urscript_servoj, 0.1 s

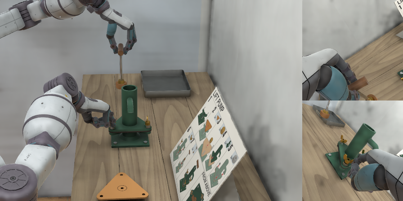R joints 105 46 -71 133 48 -76 53, 629 -22 92, 8 4 -100, 86 50 9, 0, tips 44 96 117, 41 133 150, 7 50 81. L joints 122 67 -64 115 72 -85 45, 725 335 273, 0 0 -100, -100 0 0, 15, tips 21 -38 153, 31 -72 155, 6 -74 154. Torso joints 284. Base. Camera 672 -1567 944, 8 90 -43, 100 -9 1
servoj([1.8253, 0.8050, -1.2311, 2.3129, 0.8378, -1.3316, 0.9229]) # right
rq_move(255) # right
set_thumb([0.044, 0.096, 0.117]) # right
set_index([0.041, 0.133, 0.150]) # right
set_middle([0.007, 0.050, 0.081]) # right
servoj([2.1320, 1.1747, -1.1142, 2.0037, 1.2485, -1.4916, 0.7790]) # left
rq_move(223) # left
set_thumb([0.021, -0.038, 0.153]) # left
set_index([0.031, -0.072, 0.155]) # left
set_middle([0.006, -0.074, 0.154]) # left
set_torso([0.284])
set_base([0.000, 0.000, 0.0000])

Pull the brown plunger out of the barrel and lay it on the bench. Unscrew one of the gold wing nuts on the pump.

servoj([1.8373, 0.7533, -1.2369, 2.2585, 0.8315, -1.3391, 0.9189]) # right
set_index([0.039, 0.135, 0.150]) # right
servoj([2.0723, 1.2642, -1.1183, 2.0034, 1.2497, -1.4042, 0.7147]) # left
rq_move(255) # left
set_thumb([0.025, -0.056, 0.148]) # left
set_index([0.030, -0.058, 0.151]) # left
set_middle([0.006, -0.069, 0.152]) # left
set_base([0.000, 0.000, 0.0002])
